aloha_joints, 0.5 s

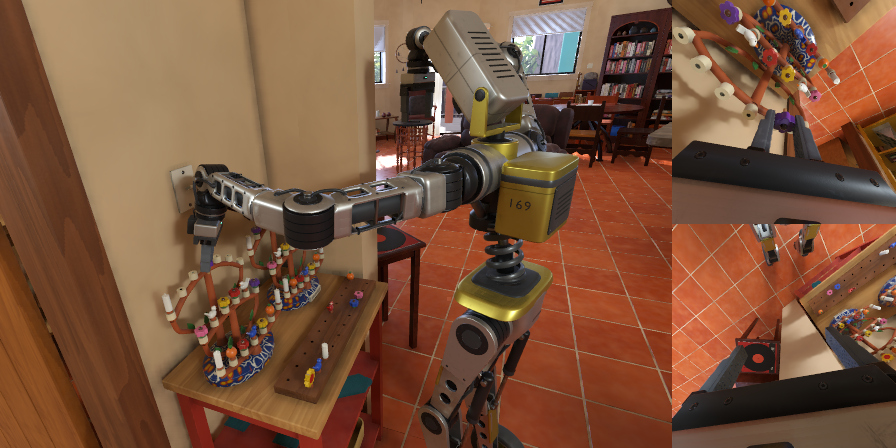R joints 151 27 -108 93 -36 100 -118, 327 -97 1329, 0 0 -100, 0 100 0, 110. L joints 86 80 -78 78 77 -88 53, 438 582 1064, 15 20 -97, -82 57 -1, 26. Torso joints 478. Base. Camera -334 864 1456, 68 -62 -38, -69 -72 -6
[1.501, 1.392, -1.369, 1.365, 1.337, -1.542, 0.918, 0.23, 2.643, 0.470, -1.889, 1.627, -0.630, 1.754, -2.054, 1.00, 0.478, 0.000, 0.000, 0.000]

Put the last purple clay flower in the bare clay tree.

[1.538, 1.290, -1.387, 1.004, 1.326, -1.487, 0.663, 0.20, 2.640, 0.473, -1.888, 1.635, -0.633, 1.750, -2.050, 1.00, 0.479, 0.000, 0.000, 0.000]
